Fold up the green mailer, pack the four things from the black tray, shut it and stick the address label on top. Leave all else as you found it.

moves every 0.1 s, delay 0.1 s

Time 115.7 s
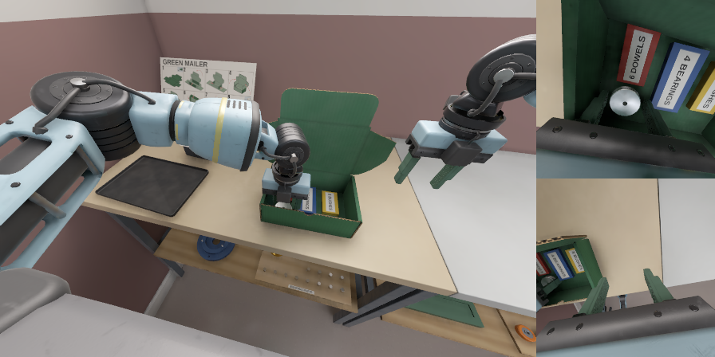C546 R579570313502600501598498481062e621518248 L509606321500600500598500481060e437530307 E512545

hold
hold
R499491503502494500500 L500479500
R498482506505487501500 L500456501
R497475507507482501500 L499443501
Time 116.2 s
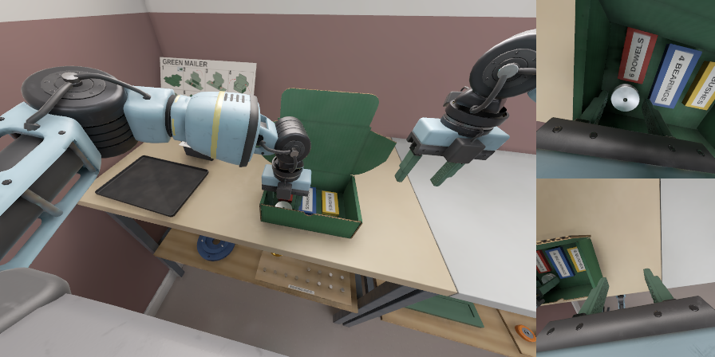C546 R578568313502600503599498488062e620518247 L509600321500600500598500481060e436528306 E512545

R497474509508480501500 L497441502500502501500e496469492
R496475513508480502500 L492442510503508499500
R494479516508481502500 L485445518506515497500
R490484519507484501500 L478450525507521496500
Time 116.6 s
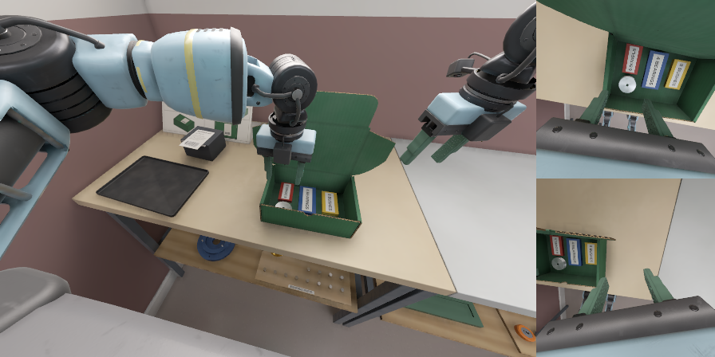C546 R577557318497599514599501517062e620516247 L507575325502600503596499473060e432516303 E512545

R488487522505487501500 L474453531508524496500
R489492523504490501500 L472462538509524495500
R490496521503492500500 L474471544509523495500e478499496
R491498517503494500500 L479483541507519497500e487502498
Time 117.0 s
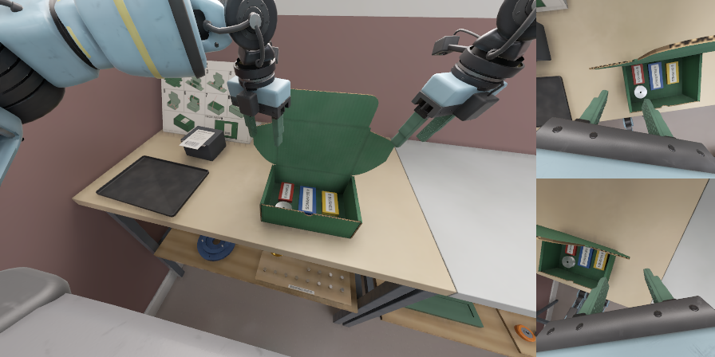C546 R572552328492598520594500535062e617515251 L495556339512598513581498441060e420512301 E512545

R493498513502496501500 L485491533505514498500e494503500
R497499507501498500500 L492497518503508499500e497504501
hold
L500500500
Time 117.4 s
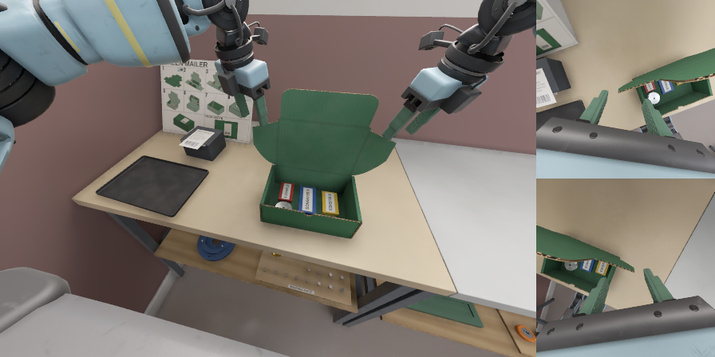C546 R569552332491597522591499541062e613515255 L489552350517597517569500428060e416513300 E512545

hold
hold
hold
R499515504e500502501 L504516504
R499529508501501501500 L508530507
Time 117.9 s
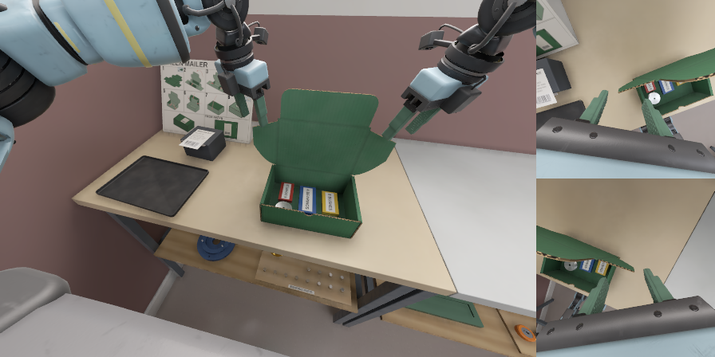C546 R569552332491597522591499541062e613515255 L489552350517597517569500428060e416513300 E512545

R499532509 L508532507500500499500
R499525507500501500474 L506524505500499499476
R498514499499504499500 L502514499499496501500
R497505492497508499462 L499505492498492503464
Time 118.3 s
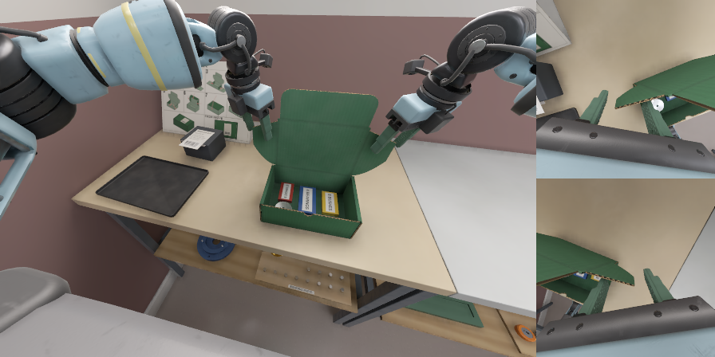C546 R569564335491597522592500539059e613520256 L492564353518597517570500428058e418519302 E512545

R495500487495511499500 L500501485496488504500
R490500484494514499482 L504501481495485503482
R483501485493517499500 L509502479494483504500
R481502486493520499494 L510503480494481504494
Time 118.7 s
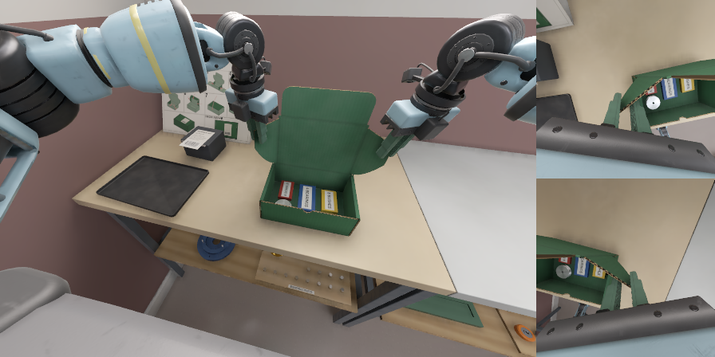C546 R567565331496598518597500524014e613519257 L492566348511598514581500441014e420517303 E512545

R479502489493520500500 L513502482495480503500e517491499
R481502491494520500495 L513502485495479502500
R481502495496519500500e486492508 L515501488496481501500
R484501498497517500500 L515501491497483501500
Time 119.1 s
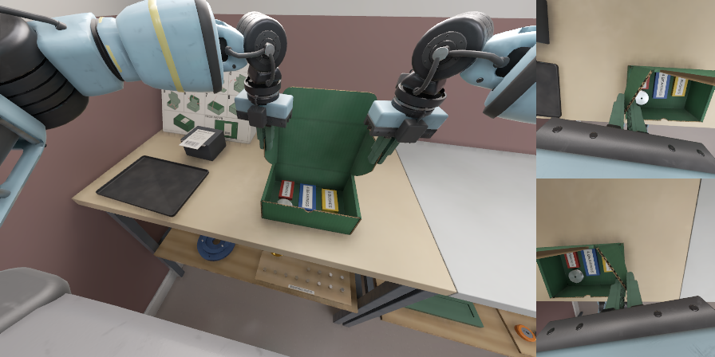C546 R559565325500600509600500494004e608516260 L498566340503600509594500467008e427514302 E512545

R487501500498514501500 L513501495498486501500
R489502500500510501500 L510501497501490500495
R492505495507505500500 L504504493508495498500
R493509488514501498500 L498508487515498497500
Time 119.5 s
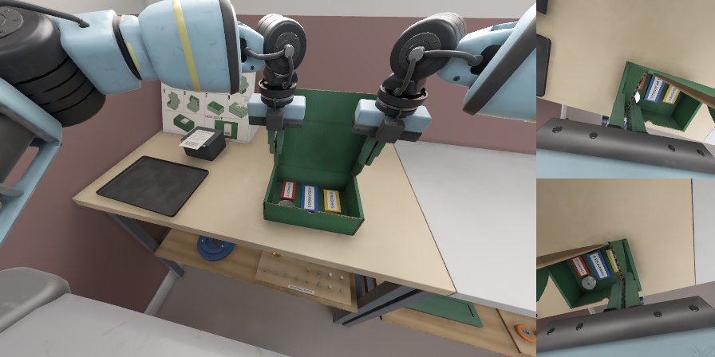C546 R554566325503600508596499472003e603514262 L503567337501600507599500488006e432513302 E512545

R495513483519500497500 L495512484519499496500
R496515482521500496500 L496514483521500495500
R496516483521500496500 L496516483522500495500
R497517485521500496500e510499490 L497517484521500495500
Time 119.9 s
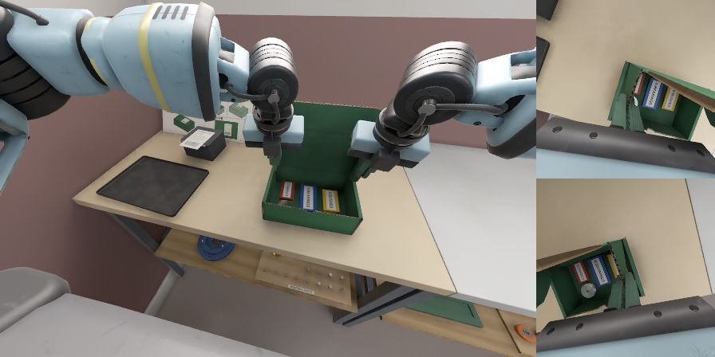C546 R552571319508594534596502471003e611513256 L502571331506594534599498489002e424510300 E512545

R497517487521500496500 L498517487520500496500
R498515489519500496500 L498516489518500496500e506498500
R498509494511500498500 L499511493511500497500e505500501
R499502499
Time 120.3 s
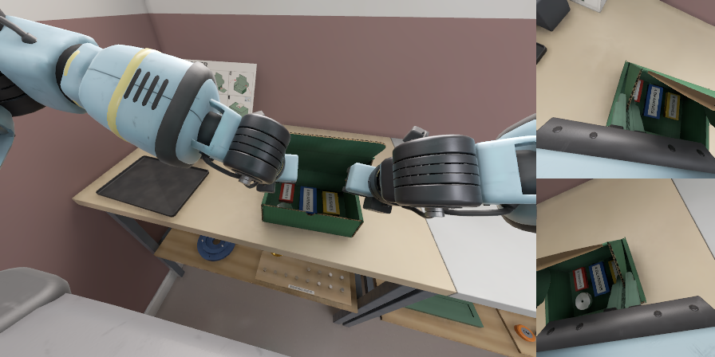C546 R550578312513578562596505473003e613514254 L501578325512578562599495488002e423508299 E512545

L500501500
hold
hold
R500500500500499500513
hold
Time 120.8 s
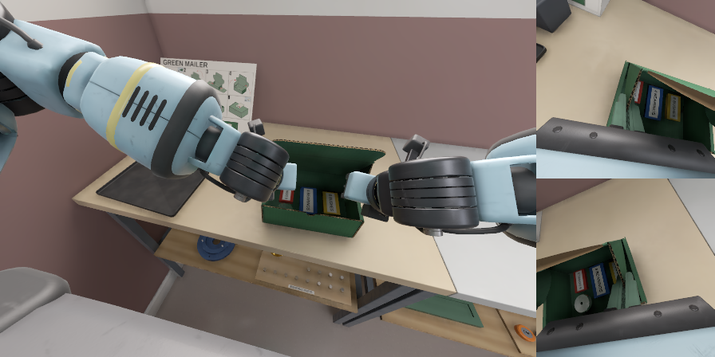C546 R550579312513576564596506473003e613514254 L501579324512576564599495488002e424508300 E512545

hold
hold
R498492492498500501500
R497478477494500502500
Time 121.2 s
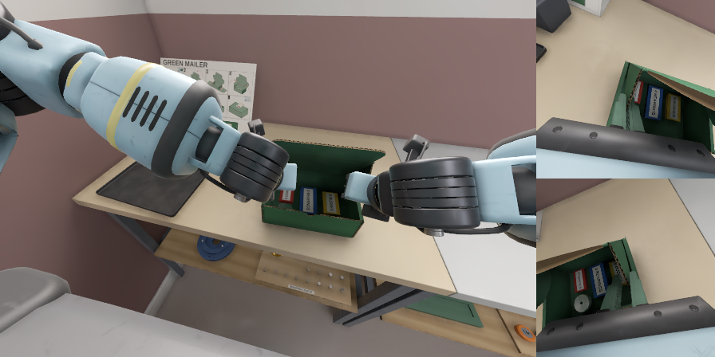C546 R550579312513576564596505474016e613514254 L501579324512576564599495488002e424508300 E512545

R505468469488498501504
R519464470481494501500e523490465
R526462479478493502500e523501470
R522461491478494503500
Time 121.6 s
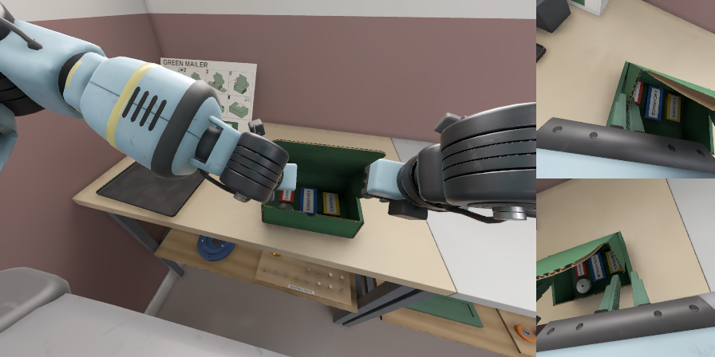C546 R553567301510586550597502477020e619509244 L501579324512576564599495487002e424508300 E512545

R513460504477496503500 L500503500502500499500
R504457514477498504500 L499506499506500498500
R497457519479499504500 L499509499508500498500
R489465517483500503500 L500510498509500498500
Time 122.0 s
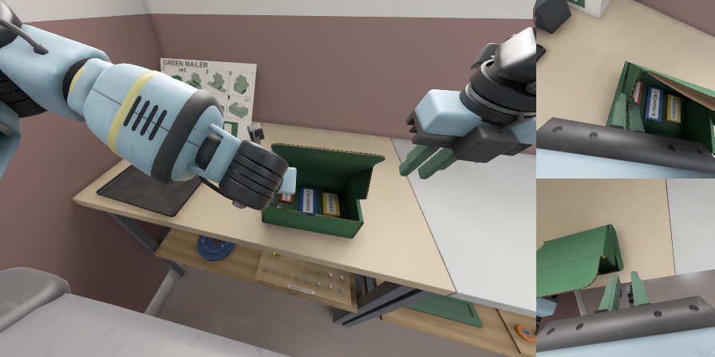C546 R560549302503598519598500482020e618507244 L501581324513573567599494487002e425509300 E512545

R478475514488500502500e466486524 L500510498509500498500
R461487512494500501500e462487524
R448497509498500500500e461490523
R451508506e468496520
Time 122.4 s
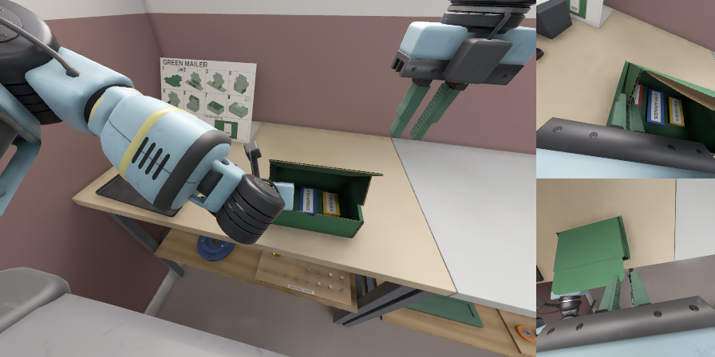C546 R549537308500600500598501482020e603500254 L501583323514563576599494487002e428512302 E512545

R463518504e479502515
R478531501e492509511
R488538498e501513508
R495533498
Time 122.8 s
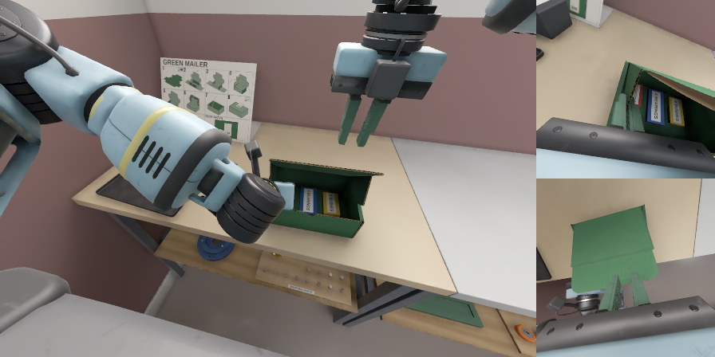C546 R533545309500600500598500482020e593501262 L501583323514564576599494487002e428512302 E512545

R499524499
R500513499
hold
hold
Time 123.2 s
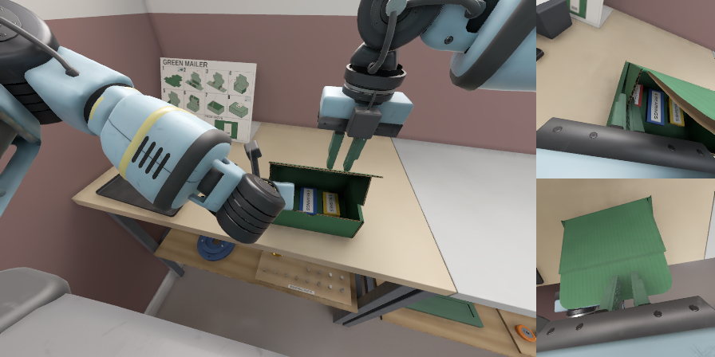C546 R531556309500600500598500482020e595505263 L501584323514563576599494487002e428512302 E512545

L500501499499500500514
hold
hold
hold
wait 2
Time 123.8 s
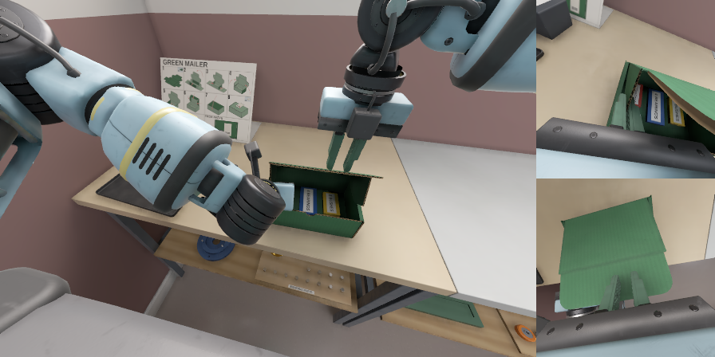C546 R531556309500600500598500482020e595505263 L501584323514563576599494487005e429512302 E512545

hold
hold
L499497497499501500500
L495489484496501500500
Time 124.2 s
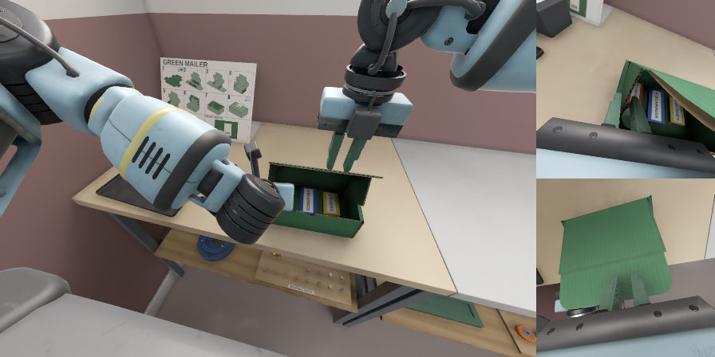C546 R531556309500600500598500482020e595505263 L500584323514564575599494487016e428512302 E512545

R500500500 L488482473492500501508
L474483480492501504500
L463486494492502505508e456486484
L460489507492503505500e446501485
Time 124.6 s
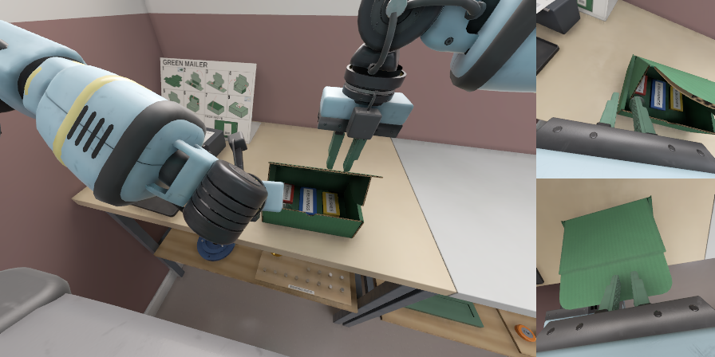C546 R531556309500600500598501482020e594505264 L492577315513572568599496485031e420507299 E512545

R500502499 L465491517490502506518e449514489
R501509493 L481493530483501506500e471510493
R501517487 L498493540477500505525
R501522485 L508494541477500504500
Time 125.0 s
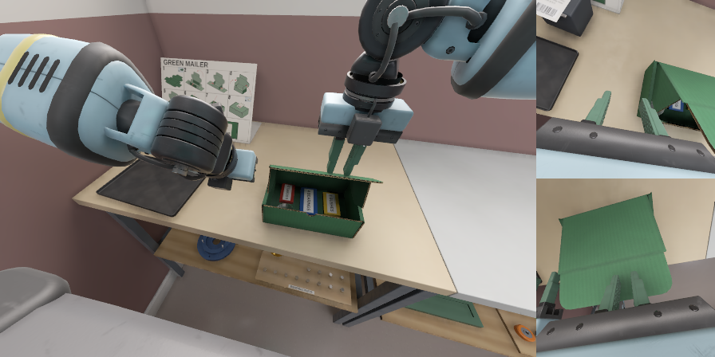C546 R532558307500600500598500482020e596506263 L481573325509586551599500483057e402509293 E512545

R500523486 L511495538478500504500
R498525487 L514496534480500504522
R498528488e504507501 L523499531483501503500
R498529489 L530503529486500503525
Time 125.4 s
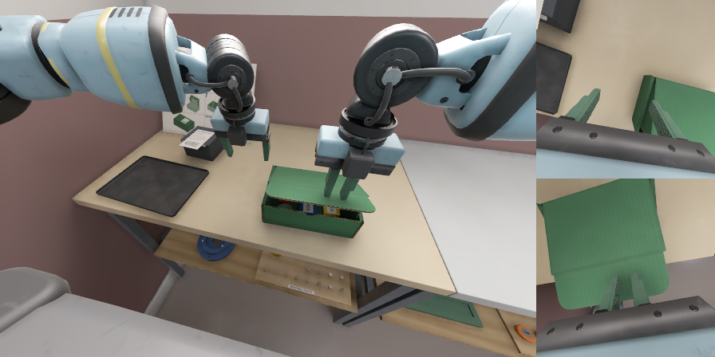C546 R531569300500600500598500482020e599509263 L486571341504598521599500483092e411512298 E512545

R499527492 L533505525489500502500
R499524495 L533507520491500502500
R499521496 L534508517492500502500
R499519497 L540513507495499501500
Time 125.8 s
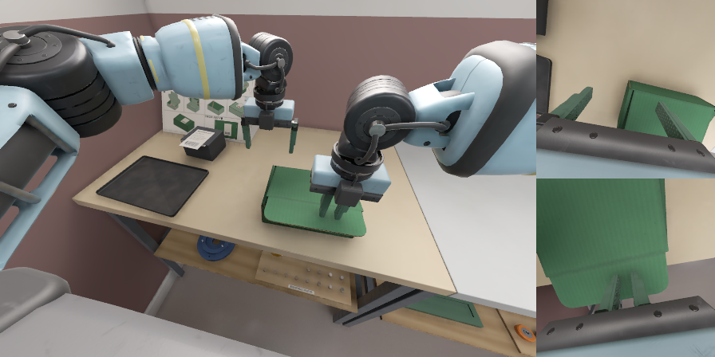C546 R530580297500600500598500482020e600513264 L501574350500600503598500483110e435518304 E512545

R500516498 L548520496498499500500
R500510499 L546521491
L538517492
L523510495
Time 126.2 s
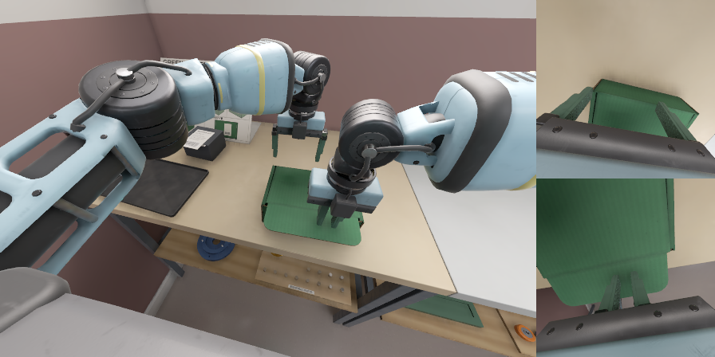C546 R530586296499600500598501483019e600517265 L520582349500600499599500483110e457526303 E512545

L509504498
hold
hold
hold
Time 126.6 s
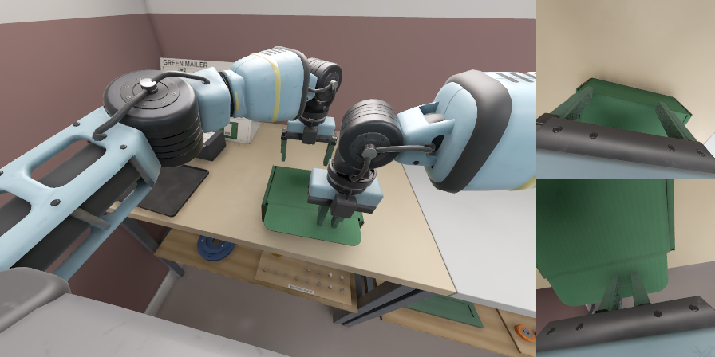C546 R530586296499600500598501483020e601517265 L524583348500600500599500483110e463528301 E512545

L499507498500501500500
R501501497501500499500 L498515496501502500500
R506504486506501498500 L498516497
R511509475511501498500e514490486 L499512499500500500500e498501502
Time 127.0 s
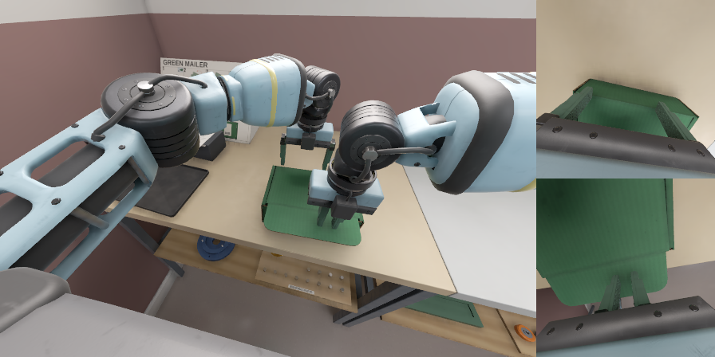C546 R531586295500600502598500482020e601516265 L524588347500600500598500481110e461529302 E512545

R508517477514500498500 L500508499
R502525486514500497500
R499531494510500498500
R499533497506500499500
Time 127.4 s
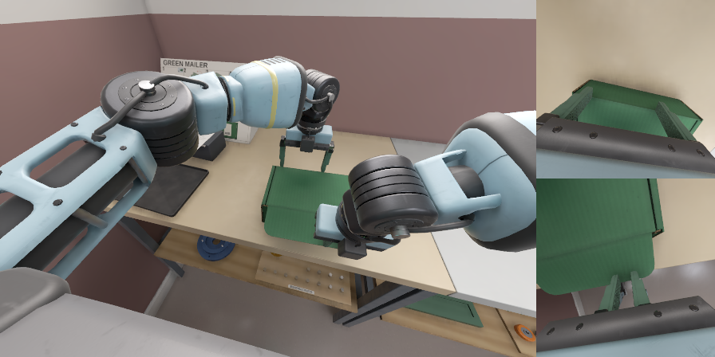C546 R534594288504597522598500482020e604514262 L523588347499600501598501482110e461529302 E512545

R500525499
R500515500
R500505503
R501500505
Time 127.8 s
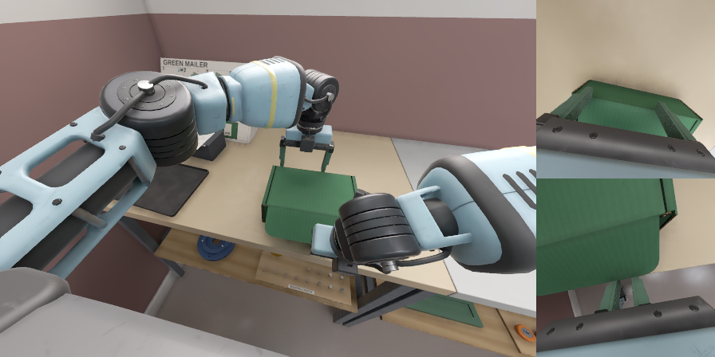C546 R533602287504597526598501482020e602519265 L523588347500600501598500481110e461529302 E512545

R502492509
R502484515e501489495
R502480519
R502478519
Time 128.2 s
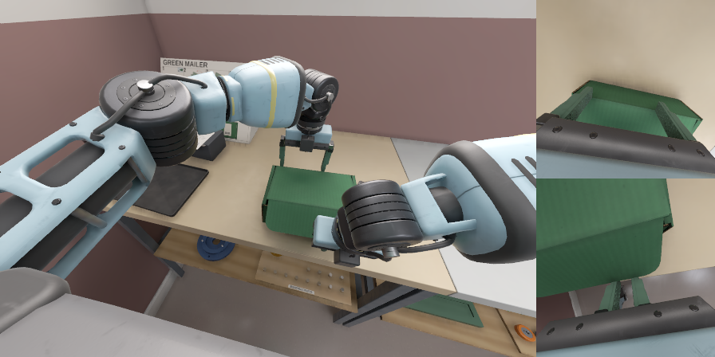C546 R534597290504597525598500482019e603516264 L523588348500600501598500482110e461529302 E512545

R502477518
R502478518
R502481517498500501500
R502486517494500502500
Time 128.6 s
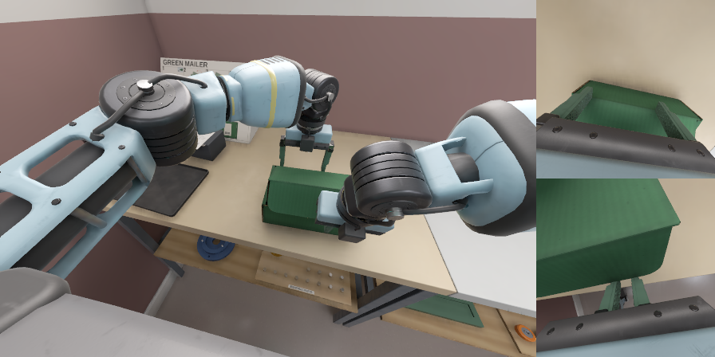C546 R535589296504597525598500482019e604513262 L523588348500600501598500482110e461529302 E512545

R502492518491500502500
R502499518490500502500
R501507511491500502500
R500511504493500501500e497506505
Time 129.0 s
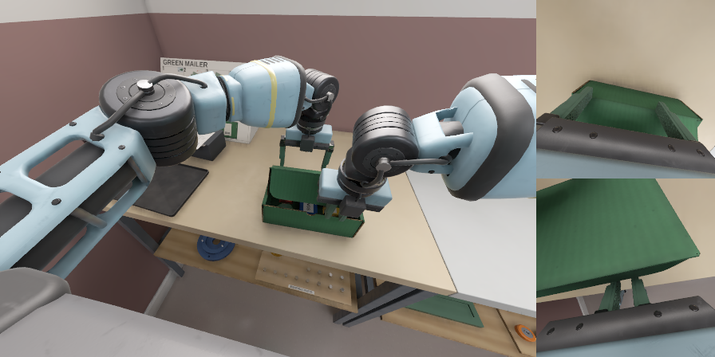C546 R536587302502599512598500482020e604515263 L523588348500600501598500482110e461529302 E512545

R500508502
R500506502498500500500
hold
hold
L498490498498500500480
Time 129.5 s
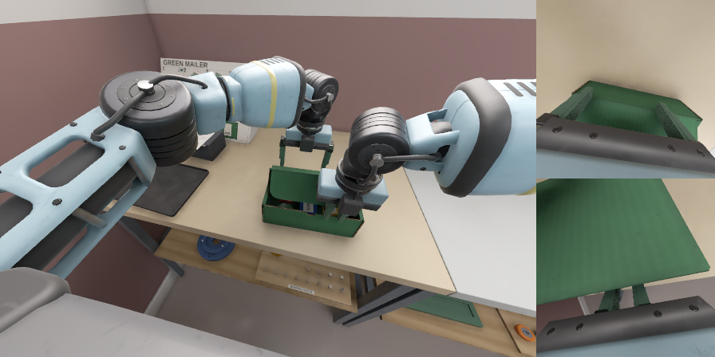C546 R536589303501600509598500482020e603516264 L523588348500600502598500482110e461529303 E512545

L494475497498499500460
R500506502 L486468486499499500460
L480473474500500500460
L478478470500500500460
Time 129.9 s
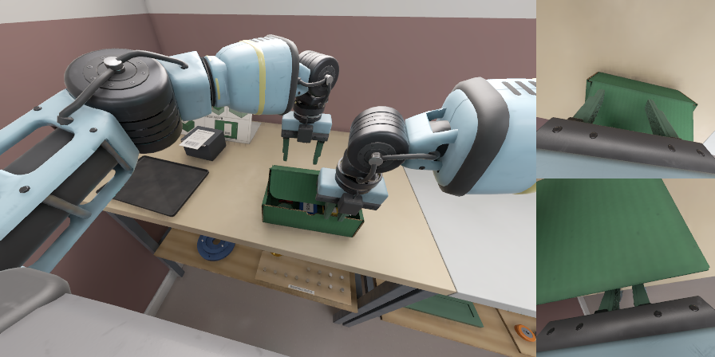C546 R536589303502600508598500482020e603516264 L519578343500600501599500483064e456523303 E512545

L481483473499500500473
L488496480499500500500
L495508486
L498514491
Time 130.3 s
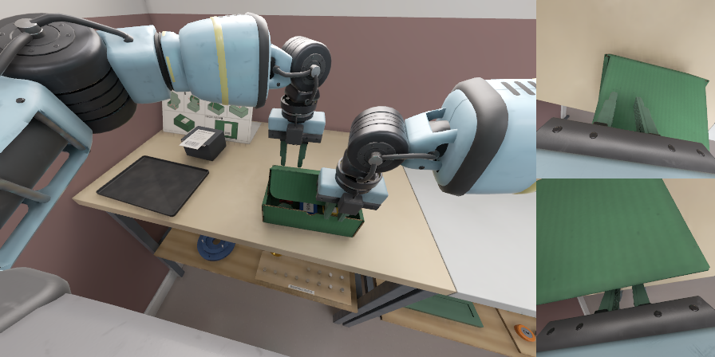C546 R536589303502600508598500482020e603516264 L513574332500600501599500483030e442516303 E512545

L499515492e497502501
L499517493e498502501
R500504501 L500516495
R500498500 L500512497
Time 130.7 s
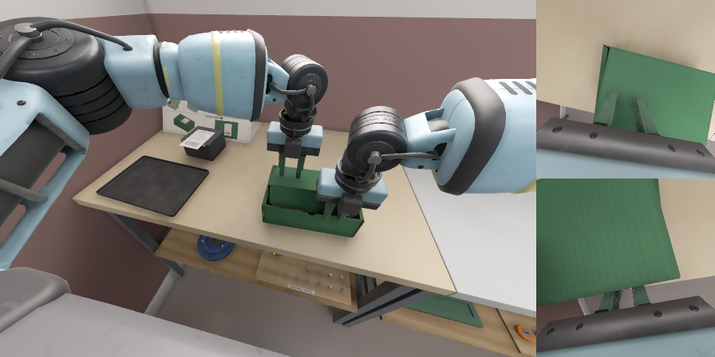C546 R536589303502600507598500482020e603516264 L512580329500600500599500483030e440517304 E512545

R500489496501499501500 L500509498
R498480484506499500500 L500509498
R498477473510500498506 L500511498
R515481479508500498500 L499511498
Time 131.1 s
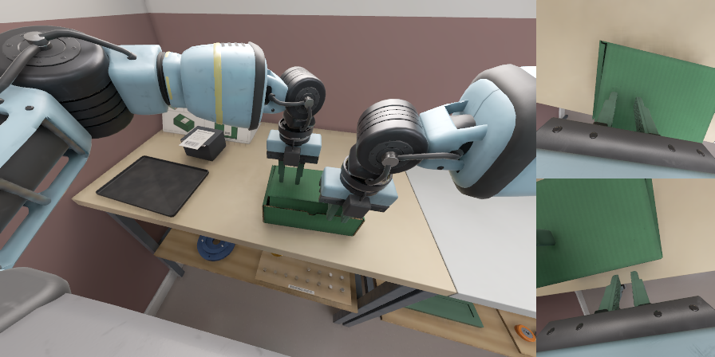C546 R536583297502599513599500483020e604513261 L512584327500600500599500483030e439518304 E512545

R534487492504500499504e529496472 L500511498
R541491499502500500500e530500470 L501512500
R536492499502500500500 L501511500
R521495499 L500507500
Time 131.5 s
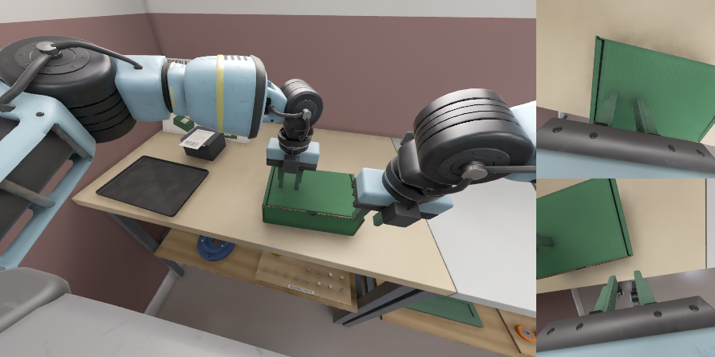C546 R549577294503598520599501483030e614510250 L512588327500600500598500483030e439520305 E512545

R507499500
hold
hold
hold
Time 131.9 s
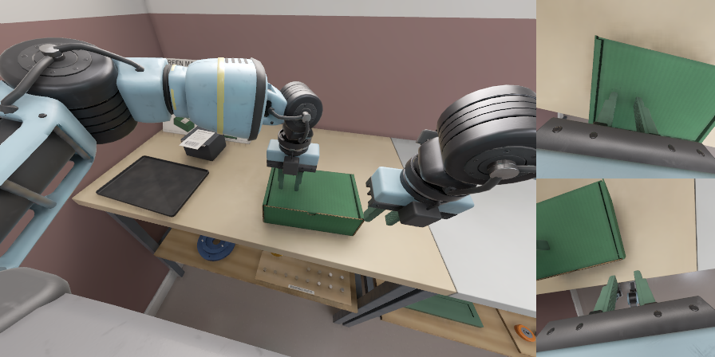C546 R553576293503598521599501483030e619511246 L512589327500600501599500483030e439521305 E512545

L495487502500500499500
L487472505501498498500
L473470510503493491500
L460481514506489484500e434493492
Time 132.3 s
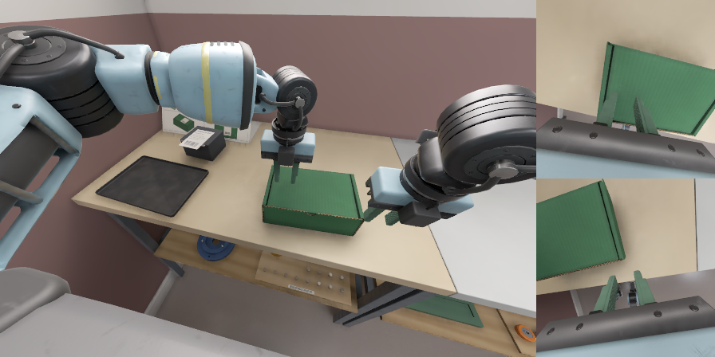C546 R553576293503598521599500483030e618511246 L508581328503600502599497485030e435518304 E512545

L449488519508486480500e419501485
L444491521508485479500e416509477
L442492522508485479500
L442494522508484479500
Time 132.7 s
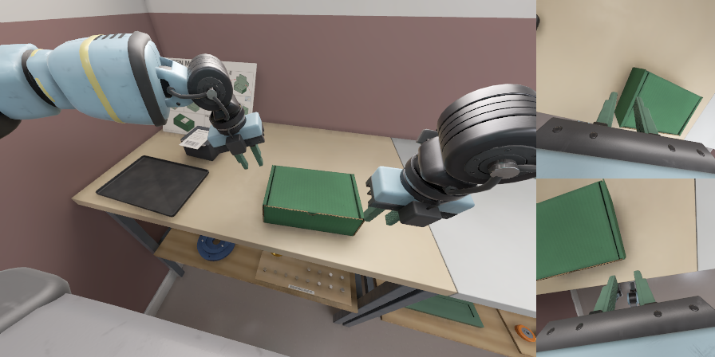C546 R553576293503598521599501483030e619511246 L485576336531594517595468504030e403518297 E512545

L441497522508484478500
L441499522509485478500e441529453
L440502523509484479500e451526451
L440505522508484479500
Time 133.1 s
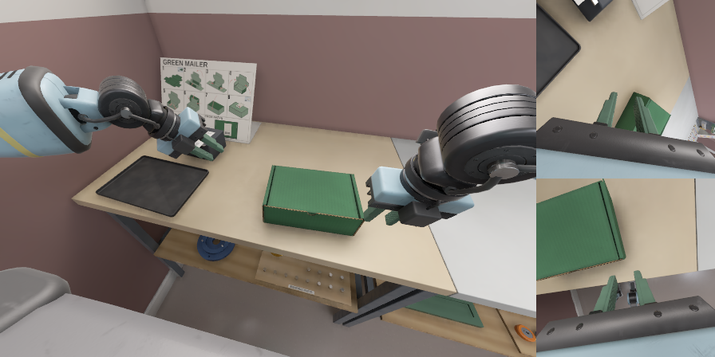C546 R553576293503598521599501483030e619511246 L456575347554573542573435520030e368533274 E512545

L440507522508485478500
L443507523509485478500
L456509520508486481500
L471510517507487483500
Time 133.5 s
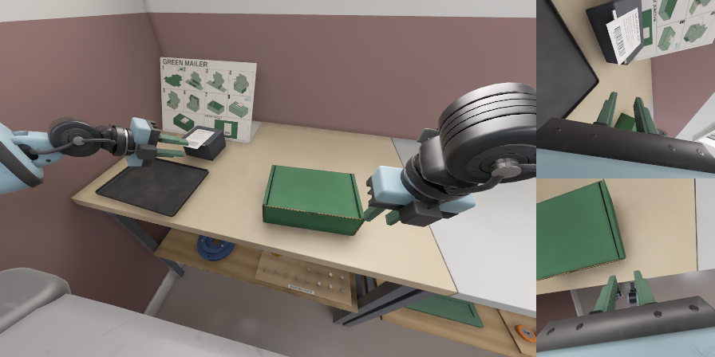C546 R553576293503598521599500483030e619511246 L434577355561551561547415523030e359541260 E512545

L480510515506489484500
L487508510504492489500
L494505505503495494500
L499504503502497496500
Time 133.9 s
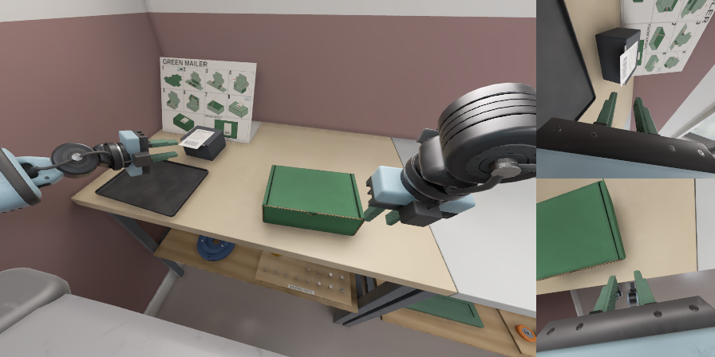C546 R553576293503598521599500483030e619511246 L426581360560533573526406522030e357544255 E512545

L501504502501497496500
L502503502501498496500
L502503502502498497500
Re500500501 L500504502502497496500e500512499
